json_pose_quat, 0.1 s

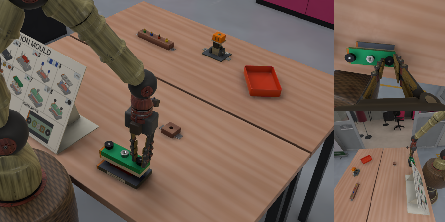R 393 -122 99, 0 0 -100, 44 -90 0, 28. Base. Camera -245 -981 1100, 52 60 -61, 78 -62 5
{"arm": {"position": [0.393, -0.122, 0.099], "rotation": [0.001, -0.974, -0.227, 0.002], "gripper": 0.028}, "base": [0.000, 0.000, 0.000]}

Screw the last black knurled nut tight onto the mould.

{"arm": {"position": [0.394, -0.123, 0.099], "rotation": [0.001, -0.975, -0.223, 0.003], "gripper": 0.043}}
